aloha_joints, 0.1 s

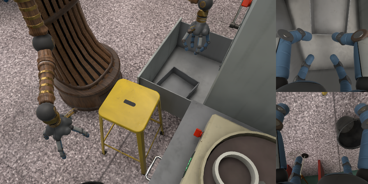R joints 49 6 -6 88 1 -93 12, 446 -592 575, 2 0 -100, 56 -83 1, 195, tips 0 -110 179, 109 0 179, 0 109 179, -109 0 179. L joints 38 42 -59 58 54 -75 39, 792 277 655, 11 -32 -94, -85 -53 8, 75, tips 0 47 179, 48 0 179, 0 -47 179, -48 0 179. Torso joints 334. Camera 1010 -734 1670, -29 45 -84, 85 53 -2
[0.667, 0.740, -1.035, 1.019, 0.939, -1.318, 0.675, 0.38, 0.000, 0.047, 0.179, 0.048, 0.000, 0.179, 0.000, -0.047, 0.179, -0.048, 0.000, 0.179, 0.864, 0.102, -0.099, 1.541, 0.022, -1.626, 0.210, 1.00, 0.000, -0.110, 0.179, 0.109, 0.000, 0.179, 0.000, 0.109, 0.179, -0.109, 0.000, 0.179, 0.334]

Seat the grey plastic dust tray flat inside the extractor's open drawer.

[0.679, 0.749, -1.058, 1.031, 0.953, -1.318, 0.687, 0.38, 0.000, 0.047, 0.179, 0.049, 0.001, 0.179, 0.000, -0.047, 0.179, -0.047, 0.000, 0.179, 0.857, 0.101, -0.093, 1.552, 0.022, -1.636, 0.210, 1.00, 0.000, -0.110, 0.179, 0.109, 0.000, 0.179, 0.000, 0.109, 0.179, -0.109, 0.000, 0.179, 0.317]
